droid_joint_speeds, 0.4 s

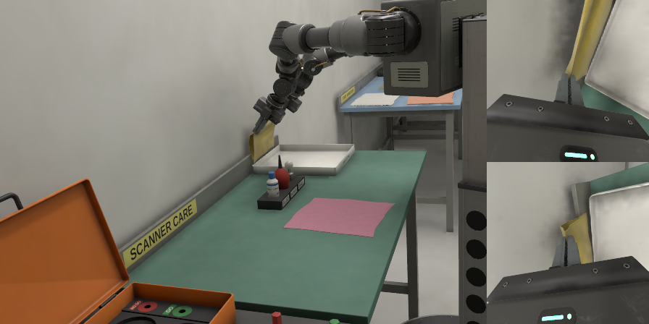R joints 85 -2 -123 33 -30 8 29, 812 -62 161, 56 25 -79, -73 -32 -61, 2. L joints 92 -1 -125 61 -59 -20 90, 728 135 162, 56 25 -79, -72 -32 -61, 2. Torso joints 867. Base. Camera -793 1612 625, 71 -65 -27, -69 -72 -10

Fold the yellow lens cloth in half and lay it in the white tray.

[-0.17, 0.05, 0.00, 0.05, 0.05, -0.09, -0.05, 1.00, -0.24, -0.03, 0.05, -0.09, 0.04, -0.09, -0.05, 1.00, 0.000, 0.000, 0.000, 0.000]
